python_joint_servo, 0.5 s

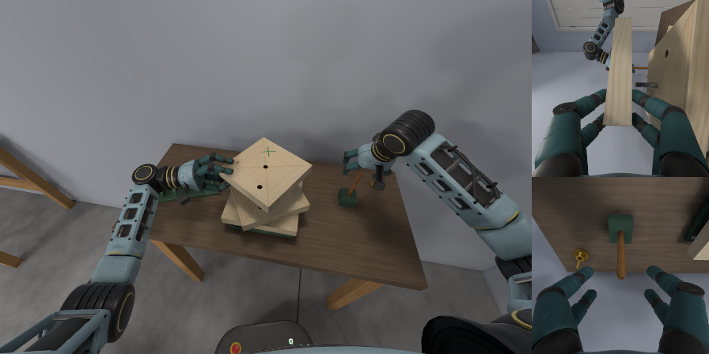R joints 25 56 -20 117 46 -94 -44, 505 -334 156, 41 -11 -91, 25 97 0, 70, tips 18 -43 131, 19 43 131, -19 43 131, -19 -43 131. L joints 25 11 -8 73 108 -87 -84, 507 48 183, -4 -100 7, -1 -7 -100, 23, tips 19 19 130, 19 -21 131, -19 -20 131, -19 19 130. Torso joints 706. Base. Head -6 50. Camera 131 -9 602, 64 -7 -77, -11 -99 0
right.servo_j([0.437, 0.982, -0.350, 2.047, 0.811, -1.636, -0.759])
right.gripper.move(0.070)
right.move_thumb(0.018, -0.043, 0.131)
right.move_index(0.019, 0.043, 0.131)
right.move_middle(-0.019, 0.043, 0.131)
right.move_ring(-0.019, -0.043, 0.131)
left.servo_j([0.435, 0.198, -0.148, 1.273, 1.879, -1.525, -1.459])
left.gripper.move(0.023)
left.move_thumb(0.019, 0.019, 0.130)
left.move_index(0.019, -0.021, 0.131)
left.move_middle(-0.019, -0.020, 0.131)
left.move_ring(-0.019, 0.019, 0.130)
torso.move(0.706)
base.move(0.000, 0.000, 0.000)
head.move(-0.110, 0.872)

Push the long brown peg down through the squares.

right.servo_j([0.439, 0.977, -0.356, 2.046, 0.806, -1.637, -0.757])
right.gripper.move(0.053)
right.move_thumb(0.018, -0.034, 0.131)
right.move_index(0.019, 0.035, 0.131)
right.move_middle(-0.019, 0.034, 0.131)
right.move_ring(-0.019, -0.034, 0.131)
left.servo_j([0.429, 0.185, -0.140, 1.240, 1.894, -1.538, -1.505])
left.gripper.move(0.008)
left.move_thumb(0.019, -0.005, 0.119)
left.move_index(0.019, 0.018, 0.108)
left.move_middle(-0.019, 0.019, 0.107)
left.move_ring(-0.019, -0.017, 0.109)
